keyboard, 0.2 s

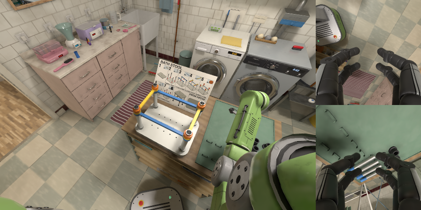R 442 636 301, 25 96 -10, 84 -16 52, 30, tips 19 -23 147, 18 23 146, -18 23 147, -18 -23 147. L -598 643 -42, 0 100 0, -100 0 9, 34, tips 18 25 146, 18 -25 146, -18 -25 147, -18 25 147. Base. Head -9 52. Camera 805, 0 79 61, 100 0 0

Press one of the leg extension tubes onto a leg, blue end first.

R> d24 f23 s29 i5 e19 j1
